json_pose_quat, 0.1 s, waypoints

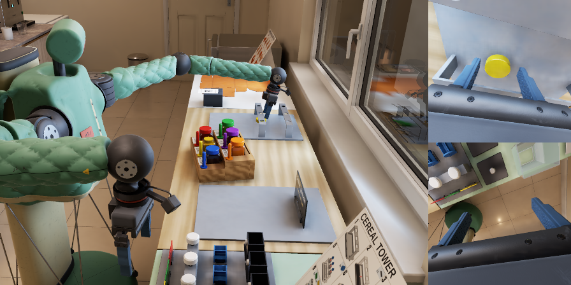R 564 -685 293, 0 0 -100, 0 -100 0, 110. L 758 751 52, -21 -3 -98, 15 -99 0, 68. Base. Camera 824 -1337 860, -14 89 -43, 99 17 2
{"right": {"position": [0.564, -0.685, 0.293], "rotation": [0.000, -1.000, 0.000, 0.001], "gripper": 0.110}, "left": {"position": [0.758, 0.751, 0.052], "rotation": [0.006, 0.992, 0.076, -0.105], "gripper": 0.068}, "base": [0.000, 0.000, 0.000]}

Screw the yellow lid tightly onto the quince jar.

{"right": {"position": [0.564, -0.685, 0.292], "rotation": [0.000, -1.000, 0.001, 0.000]}, "left": {"position": [0.742, 0.750, 0.025], "rotation": [0.007, 0.992, 0.076, -0.105]}, "base": [0.000, -0.001, 0.000]}
